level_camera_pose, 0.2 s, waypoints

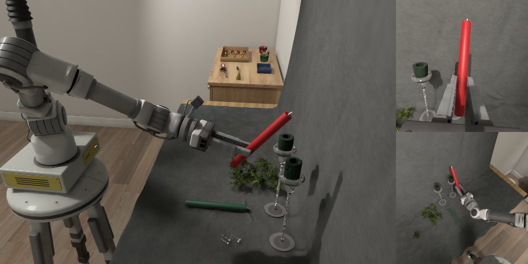R 119 425 656, 93 20 -29, -30 -2 -96, 20. Camera 729, 0 50 87, 100 1 0
R530606414593520471470498404020

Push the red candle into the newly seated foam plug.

R541597411594506468468499405000
